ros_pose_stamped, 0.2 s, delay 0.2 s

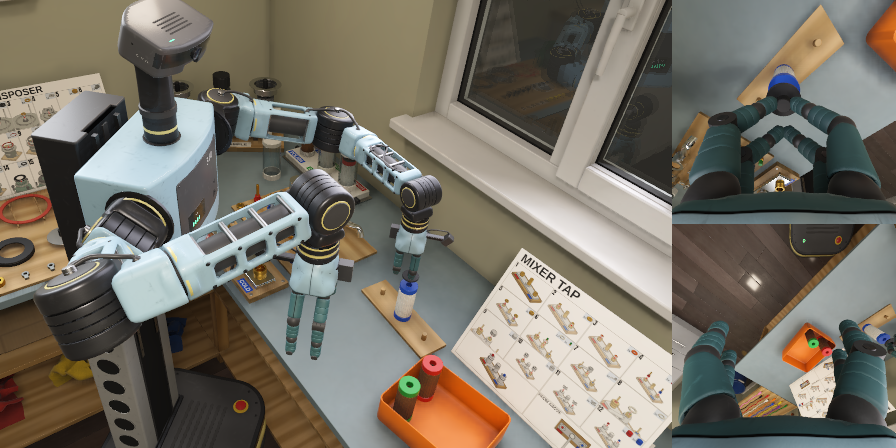R 401 -268 401, 0 0 -100, 0 100 0, 112, tips 19 -66 131, 19 66 131, -19 66 131, -19 -66 131. L 551 134 164, 0 0 -100, -4 -100 0, 10, tips 18 13 131, 19 -14 131, -19 -5 130, -19 6 130. Base. Camera 488 -850 1061, -9 77 -63, 98 17 8
right_pose: {position: {x: 0.4009, y: -0.2675, z: 0.4014}, orientation: {x: 0.000, y: -1.000, z: -0.001, w: 0.001}}
right_gripper: {position: 0.1117}
right_thumb: {thumb_x: 0.0186, thumb_y: -0.0658, thumb_z: 0.1312}
right_index: {index_x: 0.0186, index_y: 0.0657, index_z: 0.1312}
right_middle: {middle_x: -0.0186, middle_y: 0.0657, middle_z: 0.1312}
right_ring: {ring_x: -0.0186, ring_y: -0.0657, ring_z: 0.1312}
left_pose: {position: {x: 0.5508, y: 0.1336, z: 0.1641}, orientation: {x: 1.000, y: -0.020, z: 0.000, w: 0.000}}
left_gripper: {position: 0.0104}
left_thumb: {thumb_x: 0.0184, thumb_y: 0.0128, thumb_z: 0.1307}
left_index: {index_x: 0.0186, index_y: -0.0138, index_z: 0.1305}
left_middle: {middle_x: -0.0186, middle_y: -0.0055, middle_z: 0.1300}
left_ring: {ring_x: -0.0186, ring_y: 0.0055, ring_z: 0.1300}
base: {forward: 0.0000, left: 0.0000, turn_left: 0.000}

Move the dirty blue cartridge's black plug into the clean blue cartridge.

right_pose: {position: {x: 0.4008, y: -0.2675, z: 0.4014}, orientation: {x: 0.000, y: -1.000, z: -0.001, w: 0.001}}
left_pose: {position: {x: 0.5522, y: 0.1332, z: 0.1568}, orientation: {x: 1.000, y: -0.020, z: 0.000, w: 0.000}}
left_gripper: {position: 0.0000}
left_thumb: {thumb_x: 0.0184, thumb_y: 0.0038, thumb_z: 0.1274}
left_index: {index_x: 0.0186, index_y: 0.0026, index_z: 0.1230}
left_middle: {middle_x: -0.0186, middle_y: 0.0076, middle_z: 0.1232}
left_ring: {ring_x: -0.0186, ring_y: -0.0076, ring_z: 0.1232}
base: {forward: 0.0001, left: -0.0001, turn_left: 0.000}
